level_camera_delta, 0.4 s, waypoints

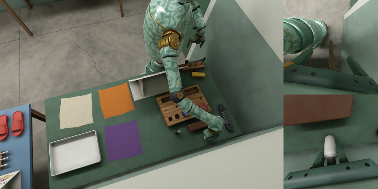R 473 1146 156, 12 95 -28, 92 0 39, 35. L 471 1153 965, 0 100 0, 100 0 5, 110. Base. Camera 2000, 0 92 39, 100 0 0

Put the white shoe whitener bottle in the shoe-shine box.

R500495501500500500494 B500500500
